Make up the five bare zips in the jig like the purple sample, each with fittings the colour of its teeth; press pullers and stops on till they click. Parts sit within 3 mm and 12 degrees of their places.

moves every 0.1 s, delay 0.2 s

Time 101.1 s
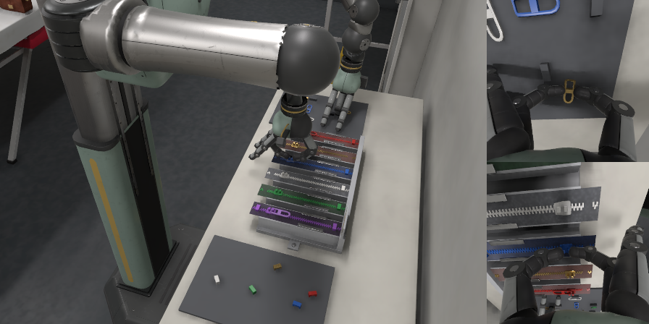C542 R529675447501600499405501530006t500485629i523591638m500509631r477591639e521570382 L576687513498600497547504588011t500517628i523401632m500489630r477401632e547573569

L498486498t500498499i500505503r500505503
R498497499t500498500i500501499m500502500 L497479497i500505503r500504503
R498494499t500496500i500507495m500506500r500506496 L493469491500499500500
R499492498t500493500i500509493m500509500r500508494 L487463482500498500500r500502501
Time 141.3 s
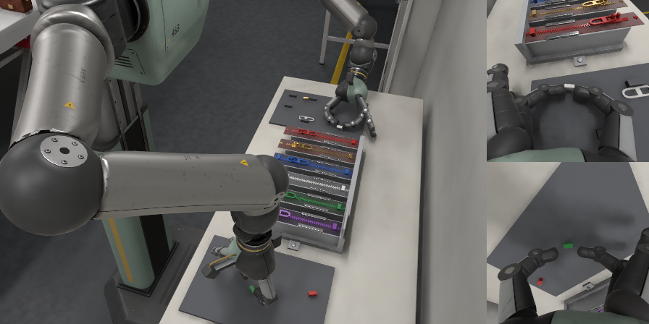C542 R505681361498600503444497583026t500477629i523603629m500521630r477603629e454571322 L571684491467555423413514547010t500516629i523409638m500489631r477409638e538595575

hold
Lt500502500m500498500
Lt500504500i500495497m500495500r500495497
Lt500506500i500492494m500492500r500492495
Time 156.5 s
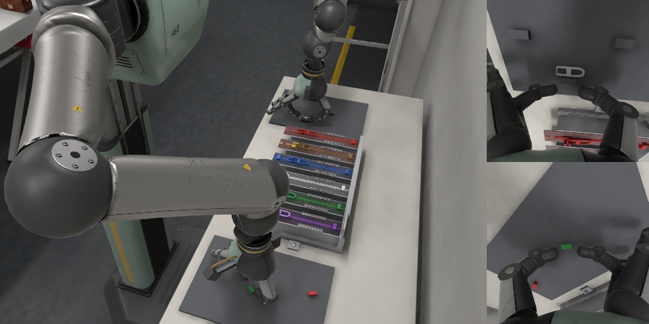C542 R505684363498600503441496581025t500478629i523603629m500520631r477599632e456573323 L546683499497600501595503468029t500524629i523399631m500478630r477398629e552572561

R499502500m500495500 L499505501
Rt500503500m500495500 L500502502
R499500501t500503499m500495500 L501500505
Rt500504499m500495500 L501499507
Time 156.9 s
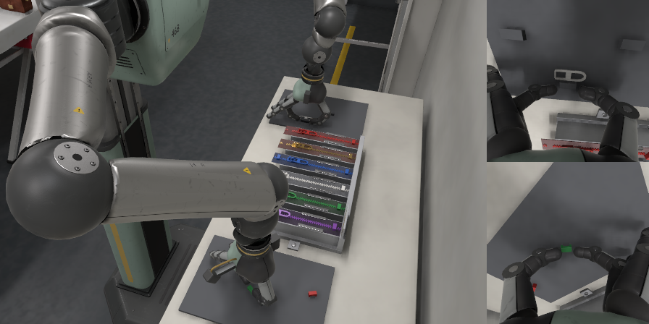C542 R504686362498600503441496581015t500482630i523603629m500515631r477599632e456573323 L546686499497600501595503468029t500524628i523399631m500477630r477398629e552573560

R499498501t500499499m500499499 L501499507
Rt500501499i500497503m500497498r500502498 L501500507500502500500
Ri500495504r500499500 L502500507500504500500
R500498500t500502499i500495505m500497499r500499501 L502499508500506500500
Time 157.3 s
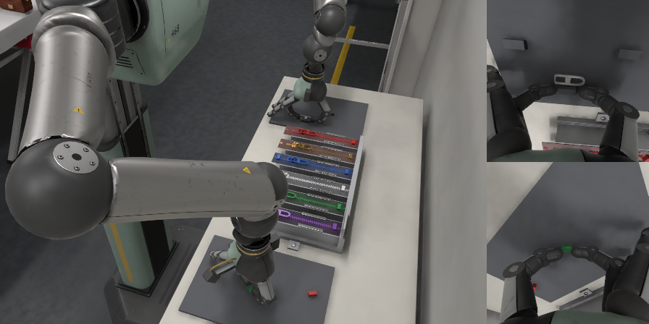C542 R504685362498600503441496581011t500484629i523602629m500512631r477599632e456573323 L547686502497600501595503468029t500524628i523399631m500477630r477398629e551573562

Ri500496503 L502499508500509500500
R499498501i500495504r500501499 L501499508500512500500e495505508
R499498501 L501500508500514500500e494508510
Ri500496503 L501500509500515500500e496502506
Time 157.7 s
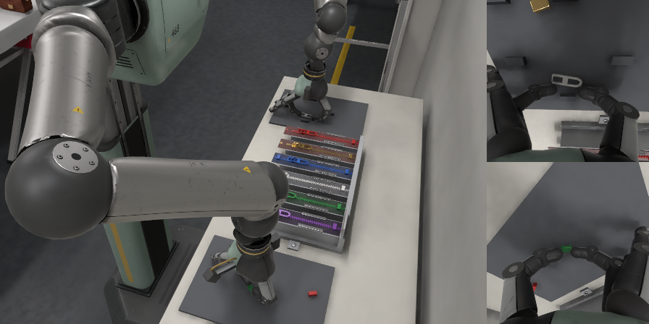C542 R505685362498600503441496581010t500484629i523597634m500511630r477597634e456573323 L548686505497600502590503457029t500524628i523399631m500477630r477398629e549573565

Ri500498501r500498502 L501499508500515500500
R499499500 L501499506500513500500
Ri500499501r500497502 L501500505500511500500
Ri500499501r500499500 L500499504500507500500
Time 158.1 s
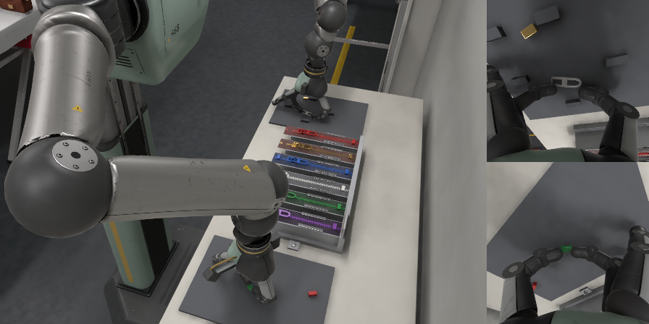C542 R505685362498600503441496581010t500484629i523592637m500511630r477596635e456573323 L549686508497600502578504438029t500524628i523399631m500477630r477398629e547574568

L498496501t500499500i500498498
Ri500500499r500498501 L498493500m500501500
L499490500t500498500i500501500m500503499r500504503
Ri500499500 L499489500500496500500t500499500i500498498m500501500r500500501
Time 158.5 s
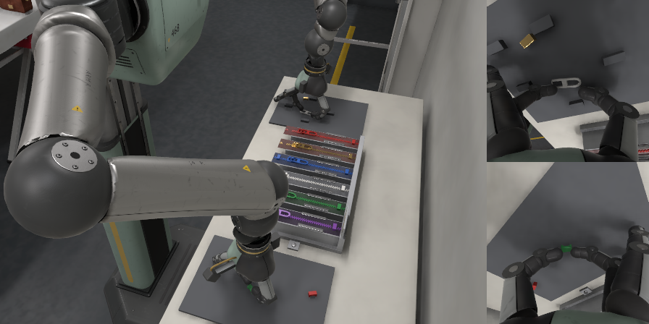C542 R504684362498600503441496581010t500484629i523592638m500511630r477594636e456573323 L549685509497600503573504432029t500524628i523399631m500477630r477398629e547573569

L499491500500489500500t500498500i500499499m500502500r500503502
L499494501500480500500t500500501i500496496m500500501r500498498
L499495502500472499500r500498498
L500495503500466499500i500497498
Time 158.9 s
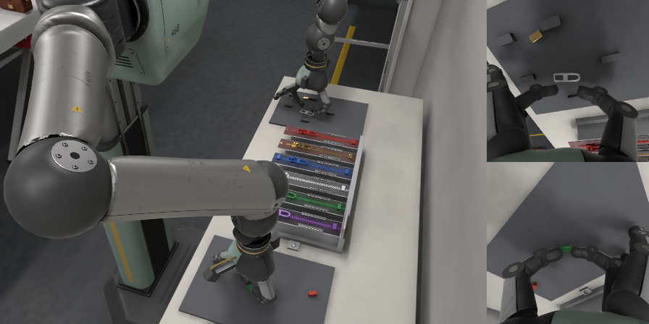C542 R504684362498600503441496581010t500484629i523591638m500511630r477592637e456573323 L549681509497600502581504441026t500522629i523401633m500479630r477400631e546572570

L500496504500460500500e495500507
L500497505500458500500i500496496e495499506
L500498505501459500500e495502507
L500499505500459500500e494502507
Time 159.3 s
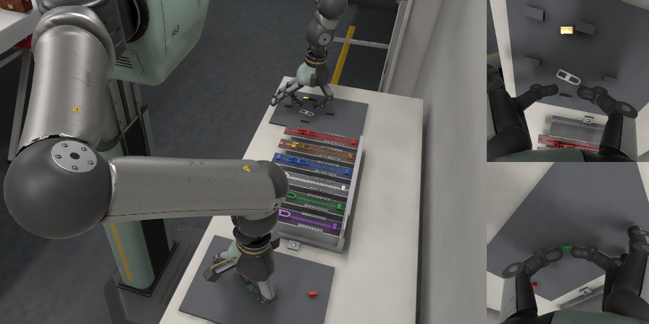C542 R504685362498600503441496581010t500484629i523591638m500511630r477592638e455573323 L549680510497600500600503491026t500523629i523400631m500479631r477398629e543572574

L500501505500460500500e495501505
L501501504500464500500
L500502503500471500500
L499502502500480500500
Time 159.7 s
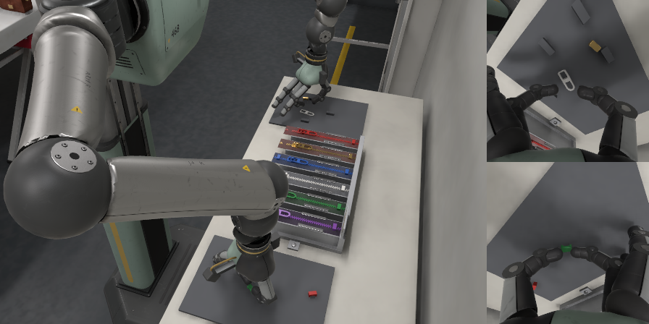C542 R504684362498600503441496581010t500484629i523591638m500511630r477592638e455573323 L550679512497600498586504550026t500523629i523398629m500479631r477398629e541572577

L499501501500487500500
L500501501500493500500
hold
L499499500
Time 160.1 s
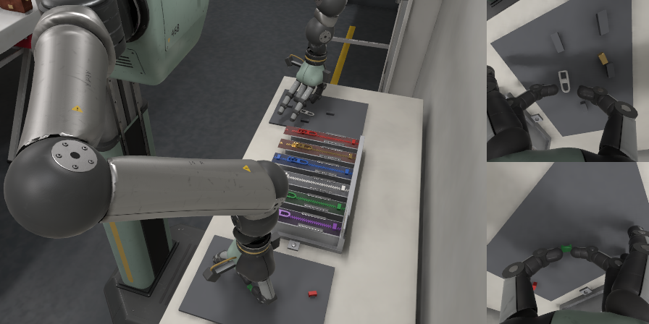C542 R504685362498600503441496581010t500484629i523591638m500511630r477592638e456573323 L550680513497600497569504572026t500523629i523398629m500479631r477398629e539574579

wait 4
R498500500
hold
hold
R499498500
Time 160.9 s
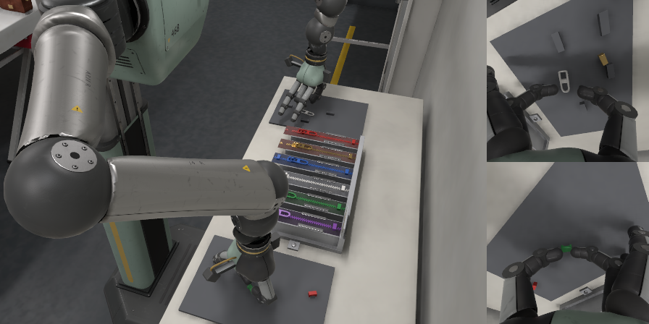C542 R504685362498600503441496581010t500484629i523591638m500511630r477592638e455573323 L550680513497600497568504573026t500523629i523398629m500479631r477398629e539574579

R499495500
R499490500
R499485501
R500480504500502500500
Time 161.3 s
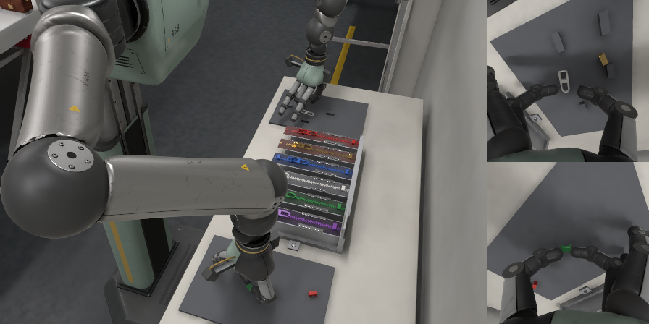C542 R504683362498600503441496581010t500484629i523591638m500511630r477592638e455573323 L550680513497600497568504573026t500523629i523398629m500479631r477398629e539574579

R501473513500506500500
R503469524500511500500
R505475537500516500500
R506483548500521501500e540491510
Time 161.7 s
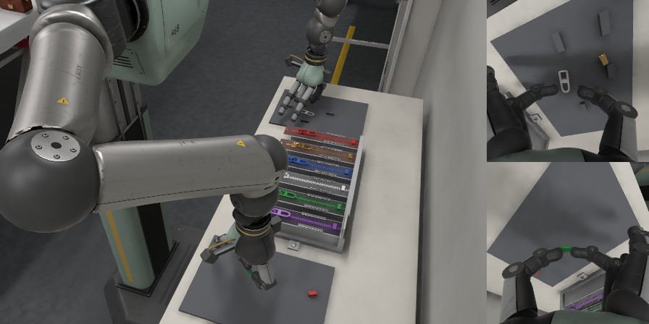C542 R505672368499600503449497586010t500484629i523591638m500511630r477591638e455569323 L550680513497600497568504573026t500523629i523398629m500479631r477398629e539574579

R508491553500524501500e550493515
R508497554500524500500e553500521
R507500553501524500500e551505525
R507499552501524500500e549504527
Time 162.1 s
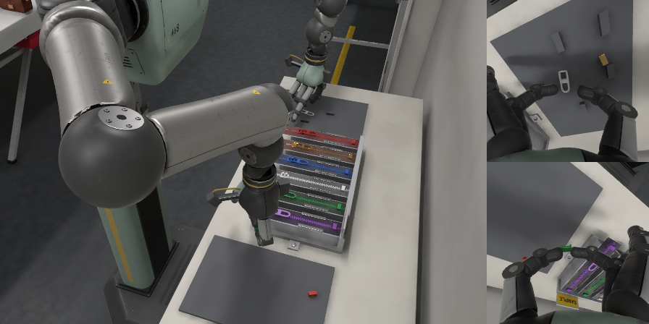C542 R509667390500600503480497598010t500484629i523591638m500511630r477591638e475567329 L550681513497600497568504573026t500523629i523398629m500479631r477398629e539574579

R507501552501524500500e550506534
R506504549501523500500e546508536
R505507540501519500500
R504510530501514500500
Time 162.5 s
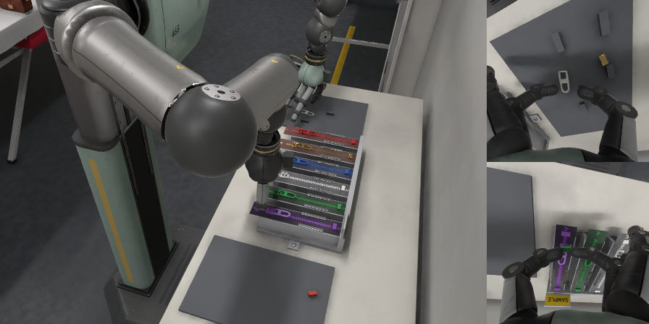C542 R512668410500600503512497599010t500484629i523591638m500511630r477591638e492568340 L550680513497600497568504573026t500523629i523398629m500479631r477398629e539574579

R501511517501508500500
R500509506500504499500
R499505501
hold
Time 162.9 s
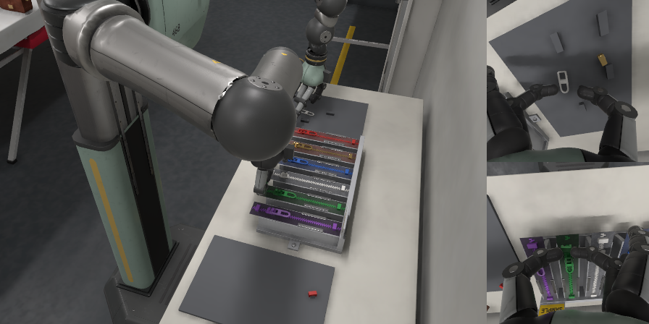C542 R513672421501600504530496595010t500484629i523591638m500511630r477591638e504573351 L550681513497600497568504573026t500523629i523398629m500479631r477398629e539574579

hold
R499502501 L493501498501489499500
R499504502500500501500 L488503496501480499500
R499505501 L491505497500486500500
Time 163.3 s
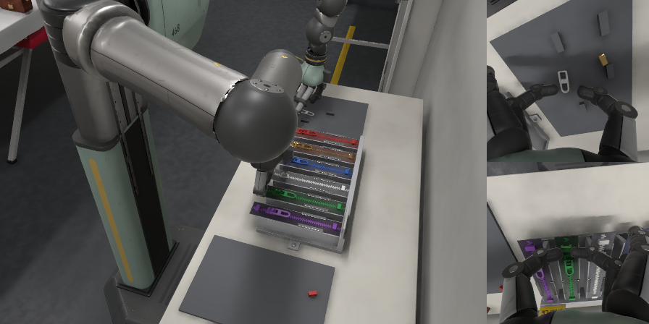C542 R513673422502600504530496595010t500484629i523591638m500511630r477591638e504574352 L550681513497600497567504574026t500523629i523398629m500479631r477398629e539574579

R498504500 L496507499500495500500t500498500m500502500
R498502499 L498509500t500495500m500505500
R499501498 L499511499m500505500
R498501498 L499508500t500496500m500505500
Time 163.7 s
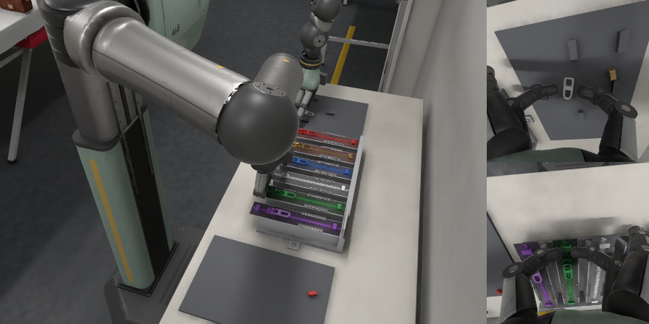C542 R513675422501600503530497595010t500484629i523591638m500511631r477591638e505576352 L547684512498600497553503585025t500522629i523398629m500480631r477398629e539576578

R498501498 L499503500t500497500m500505500
Lt500497500m500505500
R499501500 Lm500505500
R499502500 Lt500497500m500505500
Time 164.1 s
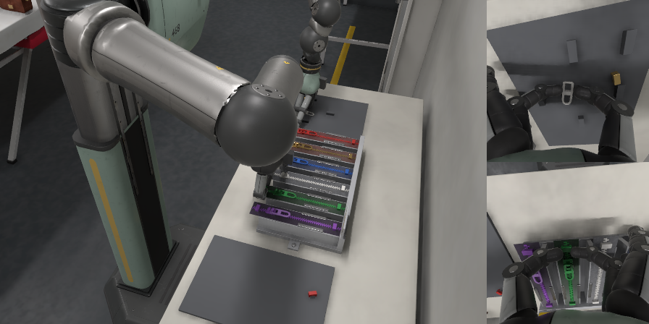C542 R513676422501600504530496595010t500484629i523591638m500512631r477591638e505576352 L547686512499600498553503585014t500517629i523398629m500486631r477398629e540577578

R499502500 Lt500501500m500502499
Lt500500499i500503503m500503498r500501502
R498502500 Li500504504r500502502
Li500506505r500505504
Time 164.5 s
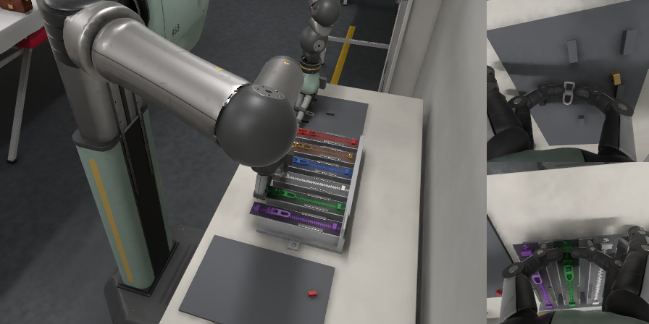C542 R513676422501600503530497595010t500484629i523591638m500512630r477591638e505576352 L547686512499600497553503585011t500517629i523398629m500488631r477398629e540577578

Li500506505r500506505
R498501500 L498499499m500502499r500506505
R498500500t500501500m500499500 L498496499i500504503r500505504
R498499500t500499500m500501500 L499492499t500498500m500503499r500505504
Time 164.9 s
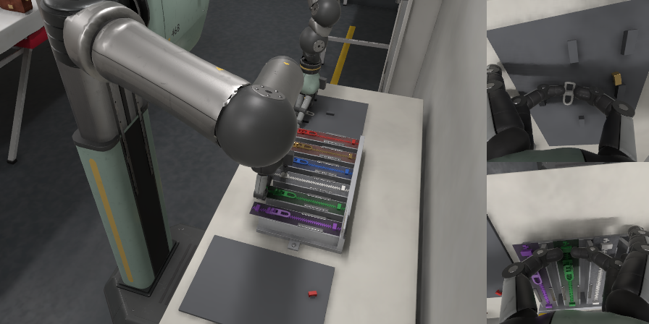C542 R513676422501600503530497595010t500484628i523591638m500512630r477591638e505576352 L547687512499600497553503585011t500517628i523404634m500489630r477403633e540577577

L499486499
R498497500t500498500 L498480499i500502501r500503502
R499493500t500497500i500503498m500504500r500503498 L497470494500499500500t500497499i500502501r500501500e502485499
R499489499t500494500i500507495m500508500r500507495 L496462486i500502501
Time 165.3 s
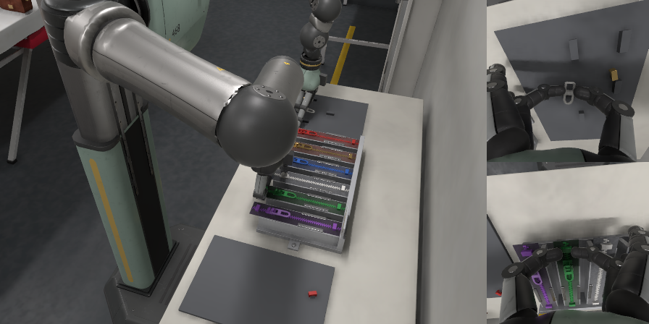C542 R513676422500600503530497595012t500483629i523591638m500512630r477591638e505576352 L547682512498600497553503585011t500517629i523407637m500489630r477408638e539576578

R499485497500501499500i500508494m500508500r500509494e501480498 L493463472500498500500r500500499
R500480494500503500500i500507495r500507494 L489469458500496500500
R505475484500508500500i500505496r500505496e489473488 L488481450501495500500
R509473471501514500500i500504497e477474478 L487492444501495500500e535492439
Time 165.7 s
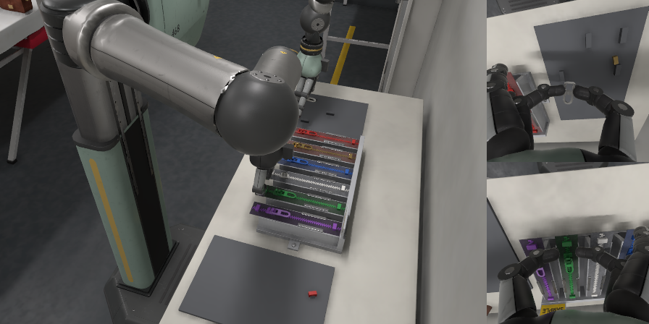C542 R513671421501600503532497595024t500478629i523597633m500519630r477599633e505572352 L545667503499600496551504586010t500517629i523409638m500489631r477409638e542570575

R513480458501520500500i500503498 L485498442500495501500e531487434
R514490451500524500500 L485499444499495500500e522490436
R516495447500527500500 L486499443499495500500e516497435
R516498449500526500500 L486499445499495500500
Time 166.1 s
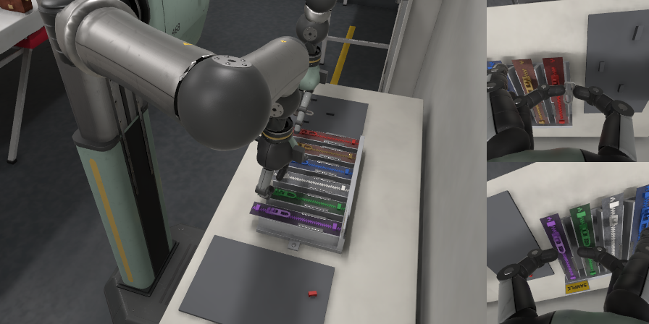C542 R519661407502600503554496584026t500477628i523603629m500521630r477603629e495562343 L539664479498600496544504590010t500517629i523409638m500489631r477409637e556565550

R517498449500526500500 L486499446499495500500
R516500448500526500500 L486501446499495500500
R516504449499526500500 L486502447499495500500
R516510451499525500500 L487505451499495500500e494507451
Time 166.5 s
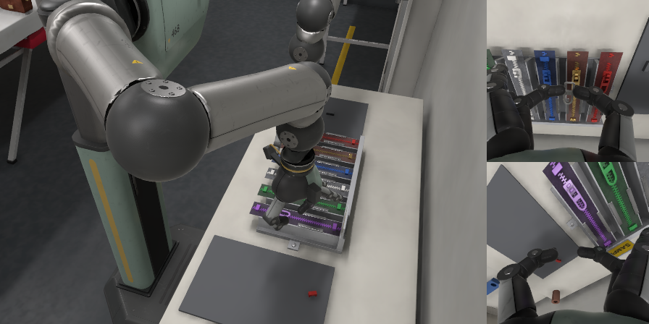C542 R526661383503600503583496556027t500477629i523603629m500521630r477602629e480562332 L533664454498600496536505593010t500517629i523409638m500489631r477409637e562565522

R514522458499522500500e493509496 L490510460499496500500e494508458
R511532468500517500500 L493514472499497500500
R507534482499510499500 L496513486
R502532492499505499500 L498511496
